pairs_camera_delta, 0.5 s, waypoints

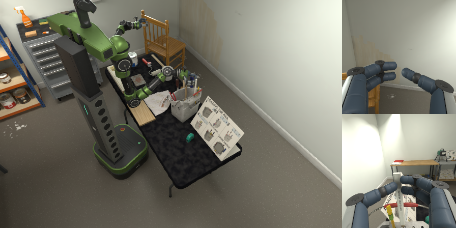R 183 -235 1675, 70 56 -45, -72 54 -44, 5, tips 0 -12 129, 12 10 131, -12 10 130. L -231 -912 2246, 81 -47 34, 58 63 -51, 9, tips 0 14 129, 12 -12 130, -12 -12 131. Base. Camera 1565, -1 -64 -77

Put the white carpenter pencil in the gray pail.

R: position x=+1 y=+38 z=+44 rotation rx=+0.0 ry=-0.2 rz=-0.2 grip=-5 thumb thumb_x=+0 thumb_y=+9 thumb_z=-5 index index_x=+0 index_y=-8 index_z=-4 middle middle_x=+0 middle_y=-7 middle_z=-4 | L: position x=+0 y=+0 z=+0 grip=-1 thumb thumb_x=+0 thumb_y=+0 thumb_z=+0 index index_x=+0 index_y=+0 index_z=+0 middle middle_x=+0 middle_y=+0 middle_z=+0 | base forward=+0 left=+0 turn_left=+0.0
